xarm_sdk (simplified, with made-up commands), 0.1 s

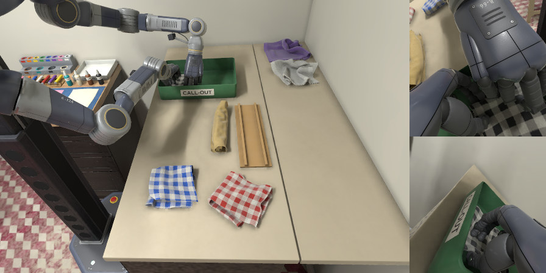R 378 323 34, 14 23 -96, -2 97 23, 24, tips 15 27 124, 24 66 126, 6 67 125, -10 40 66, -21 39 60. L 454 323 34, -17 21 -96, 5 98 21, 24, tips 15 -27 124, 24 -66 125, 6 -67 125, -10 -40 66, -22 -39 60. Base. Camera 602 -631 641, -8 71 -70, 100 4 -7
right.set_servo_cartesian([378.4, 323.1, 34.4, 166.5, 8.1, 179.5])
right.set_gripper_position(216)
right.move_thumb(14.9, 27.3, 124.4)
right.move_index(23.9, 66.5, 125.7)
right.move_middle(6.5, 66.8, 125.2)
right.move_ring(-10.3, 40.1, 65.9)
right.move_little(-21.2, 38.9, 59.5)
left.set_servo_cartesian([453.9, 322.7, 34.3, 167.8, -10.2, 179.4])
left.set_gripper_position(216)
left.move_thumb(15.4, -27.3, 124.2)
left.move_index(23.7, -66.4, 125.2)
left.move_middle(6.4, -66.9, 125.1)
left.move_ring(-9.9, -40.3, 66.2)
left.move_little(-21.5, -39.4, 59.5)
base.move(0.0, 0.0, 0.0)

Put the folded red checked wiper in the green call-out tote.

right.set_servo_cartesian([378.7, 323.2, 39.5, 166.5, 8.1, 179.5])
right.move_thumb(14.8, 27.4, 124.3)
right.move_index(23.9, 67.1, 125.4)
right.move_ring(-10.3, 40.2, 65.9)
right.move_little(-20.9, 38.8, 59.6)
left.set_servo_cartesian([454.2, 322.6, 39.4, 167.9, -10.2, 179.4])
left.set_gripper_position(218)
left.move_thumb(15.4, -27.4, 124.2)
left.move_index(23.7, -66.3, 125.2)
left.move_middle(6.5, -67.2, 125.4)
left.move_ring(-9.9, -40.6, 66.1)
left.move_little(-21.3, -39.5, 59.6)
